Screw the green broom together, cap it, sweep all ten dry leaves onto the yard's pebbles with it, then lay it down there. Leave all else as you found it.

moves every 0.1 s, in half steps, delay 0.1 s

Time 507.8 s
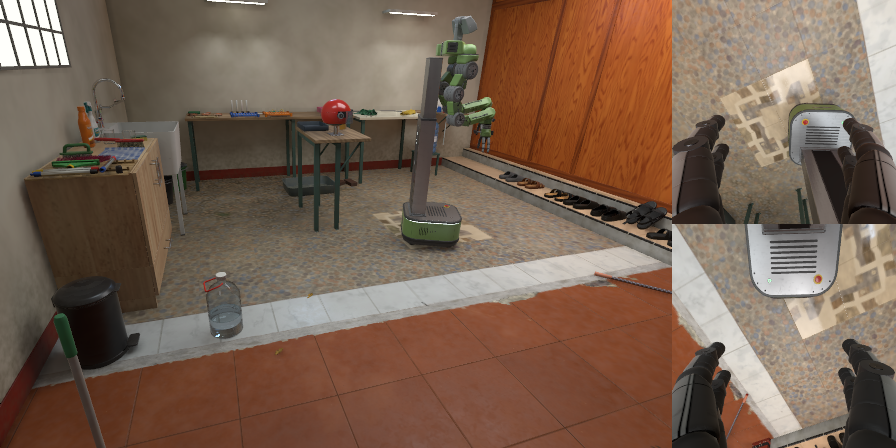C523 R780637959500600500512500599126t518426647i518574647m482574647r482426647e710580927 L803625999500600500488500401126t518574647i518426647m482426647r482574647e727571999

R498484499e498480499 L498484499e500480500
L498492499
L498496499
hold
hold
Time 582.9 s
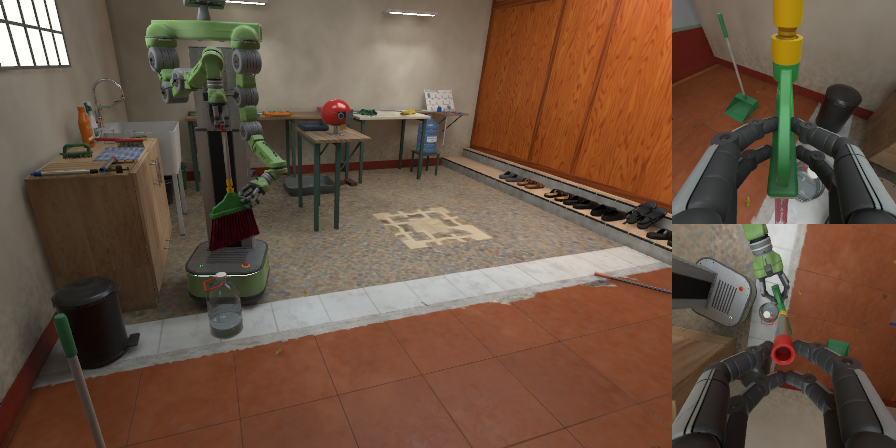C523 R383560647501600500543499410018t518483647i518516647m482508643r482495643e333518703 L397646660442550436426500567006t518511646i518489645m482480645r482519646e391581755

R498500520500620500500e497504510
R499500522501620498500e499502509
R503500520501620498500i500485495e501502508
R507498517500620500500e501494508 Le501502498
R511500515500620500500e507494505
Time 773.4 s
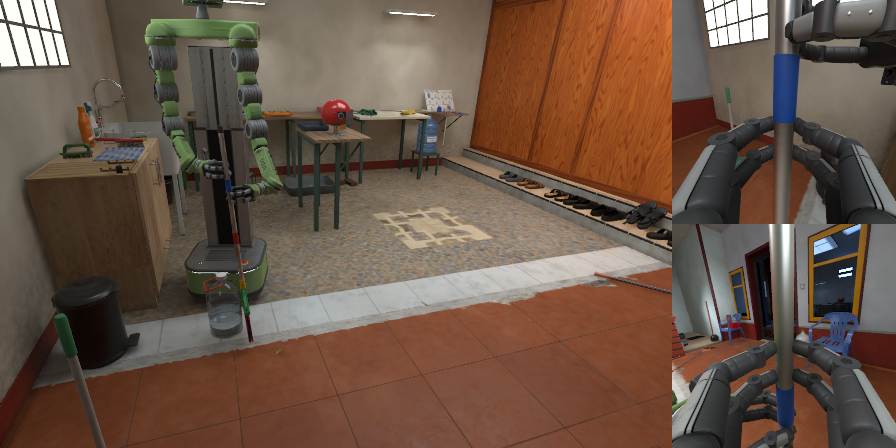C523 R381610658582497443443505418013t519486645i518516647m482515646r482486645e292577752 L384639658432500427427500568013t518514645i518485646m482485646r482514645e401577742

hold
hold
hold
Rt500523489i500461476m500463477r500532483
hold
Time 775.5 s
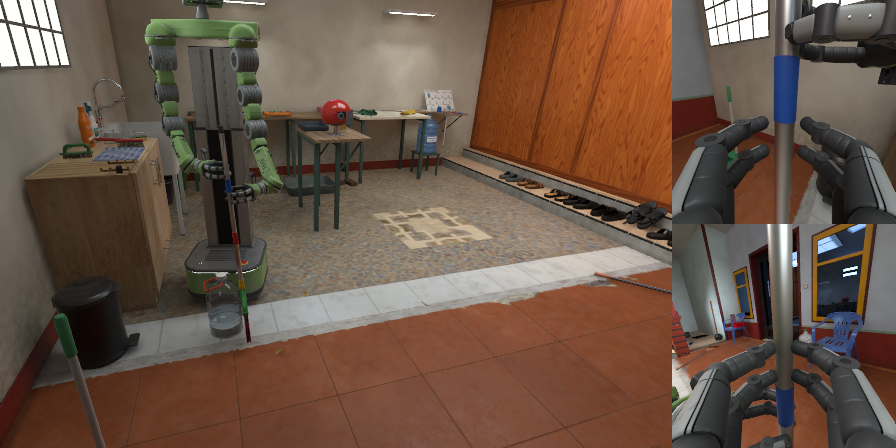C523 R381610658583497445445504417013t519485646i518515647m482515646r482485645e292577752 L384639658432502426426500568034t519525647i518475646m482475647r482525646e400577744

L502498504
hold
hold
R499498502 Lt500497500i500502500m500503500r500498500
Lt500494500i500505500m500505500r500496500
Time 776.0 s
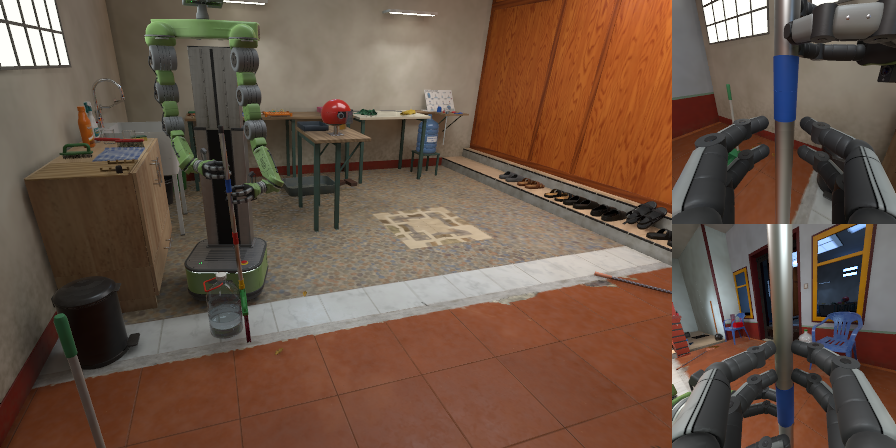C523 R381610658583497445445504417013t519485646i518515647m482515646r482485645e292577752 L385639659432504426426501568034t519525647i518475646m482475647r482524646e399578746

hold
Lt500494500i500505500m500505500r500496501
Lt500494500i500505500m500505500r500496501
Lt500494500i500505500m500505500r500496500
Lt500500499i500505500m500505500r500494500
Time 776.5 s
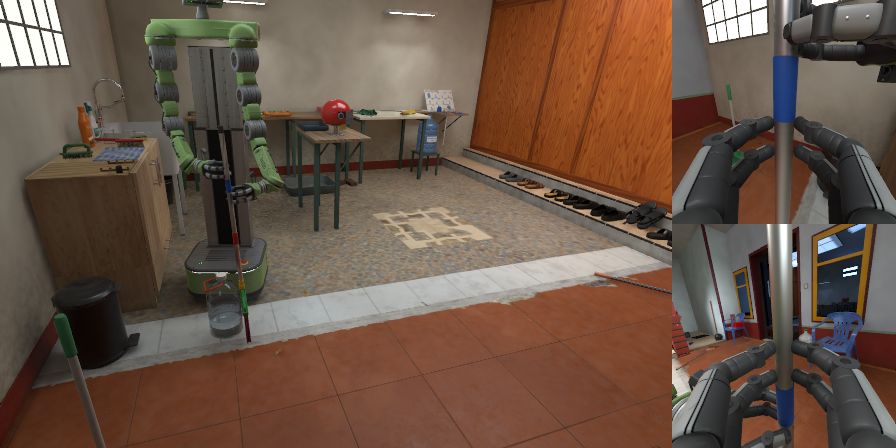C523 R381610658583497445445504417013t518485646i518515647m482515646r482485645e292577752 L385639659432504426426501568020t519517647i518482647m482482647r482519647e399578746

Li500500499m500500499r500494500
Lt500493498i500507498m500507498r500494498
Lt500482493i500521491m500521491r500479490
Lt500474488i500534482m500534482r500467481
Lt500472485i500538478m500538477r500464478
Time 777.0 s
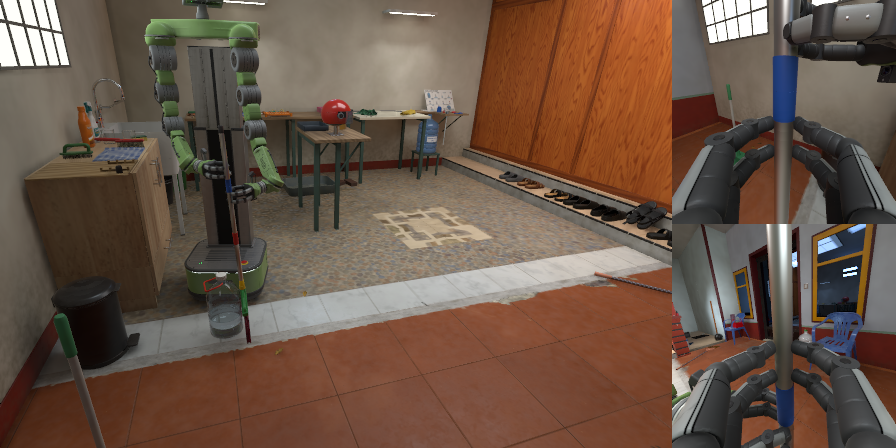C523 R381610658583497445445504417013t518485646i518514646m482515646r482485646e292577752 L385639659432504426426501568016t519515646i518483646m482483647r482515646e399578746

Lm500538478r500465479
hold
Lm500537479
hold
hold
L498498503500492500500
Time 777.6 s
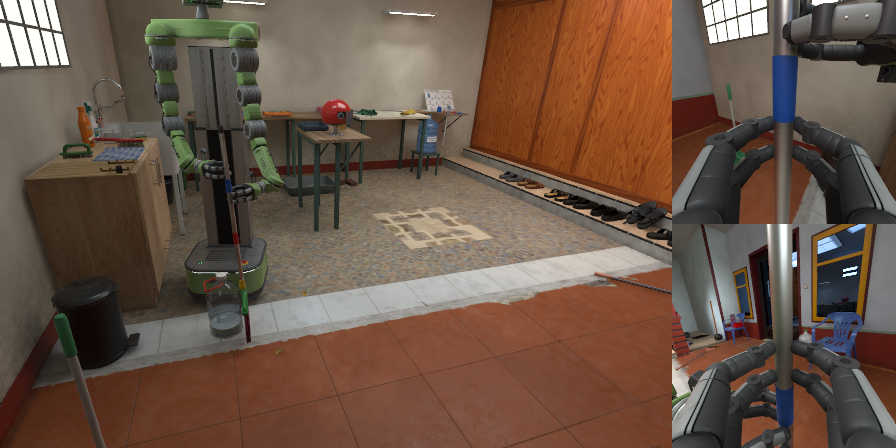C523 R381610658583497445445504417013t518485646i518514646m482514646r482485646e292577752 L385639659433504426426502568015t519515646i518484646m482484646r482515646e399578746

L495500504500482500500
L494500505500472500500
L494498505498466499500
L494498505498460499500
L492498504497460500500t500475487m500539476r500467481
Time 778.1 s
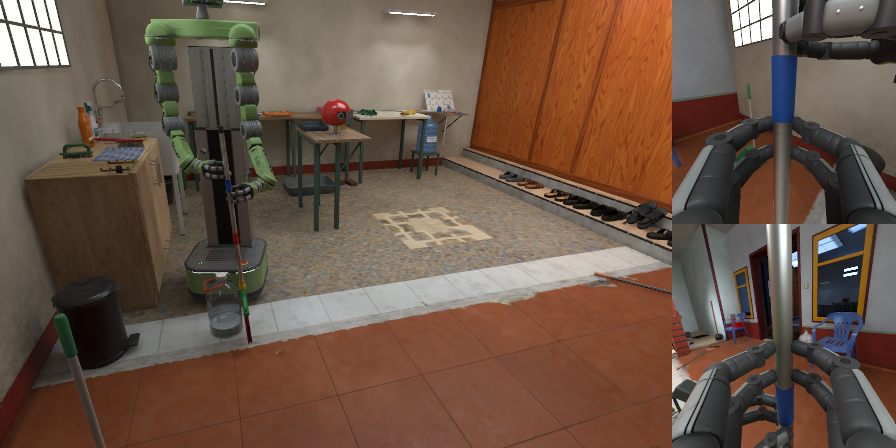C523 R381610658584497445445504416013t518485646i518514646m482514646r482485646e292577752 L384639659449503414414503551015t519513645i518483647m482483647r482513645e391580756

L492498504497460500500
L495498504500460500500t500477488m500539476r500469483
L495500504500468500500
L495500504500480500500t500478490i500540476m500540476r500471485
Rt500521489i500466478m500468480 L496498502500496500500
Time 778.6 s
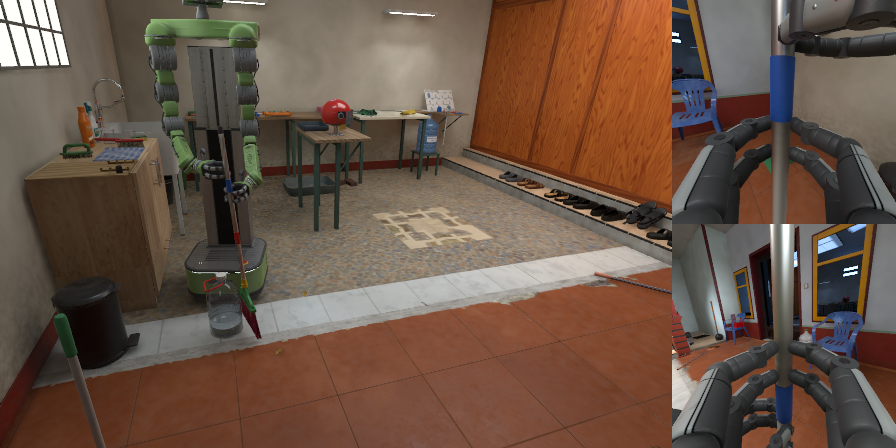C523 R380610658583497445445505417009t519487645i518512646m482512645r482486645e292577752 L384639659477502403403503523015t519512644i518481648m482481647r482511644e385580769

L499498502500510500500
L500496500499516502500
L498498499500516500500i500541475m500541475
L497498500500512500500i500542473m500542474
Li500541474
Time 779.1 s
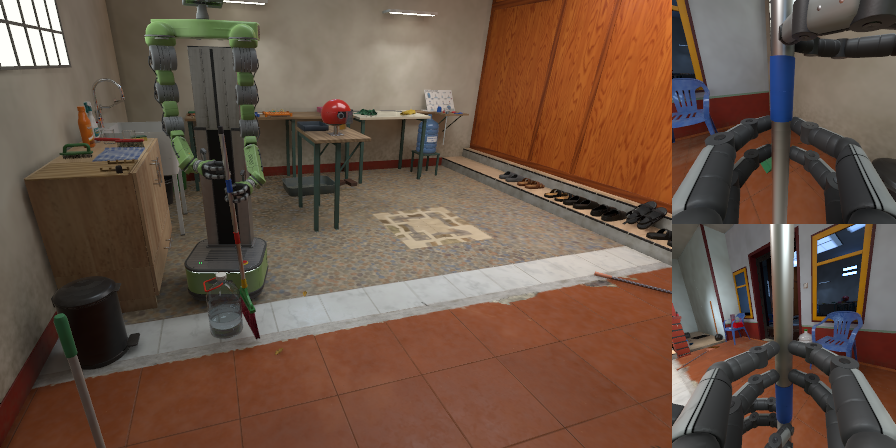C523 R380610658583497445445505417005t519491644i518512646m482512645r482487645e292577752 L384639659470503405405503530015t519512645i518481648m482482647r482512644e385580767

Rt500512495i500470482m500473484r500527486 L496498502
Rt500508497i500476487m500478488r500521490 Lm500541475r500471485
Rt500504498i500484492m500485493r500514494
Rt500502499i500494498m500495498r500505498
Rt500499500i500501500m500501500r500499500
Rt500499500
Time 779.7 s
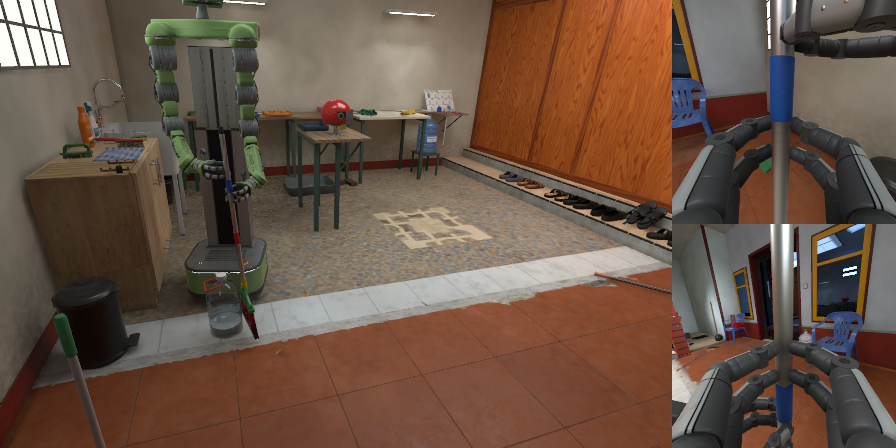C523 R380610658583497445445505417006t519490644i518512646m482512645r482486645e292577752 L384639659469503405405502531015t519512645i518481648m482482647r482512644e386580767

Rt500498500i500502500m500502500r500498500 Lm500542474r500472486
Rt500497500i500502500m500502500r500497500
Rt500493501i500507500m500506500r500494500 Li500542472m500541474
Rt500489502i500510500m500510501r500492501
Rt500491502i500510500m500511501
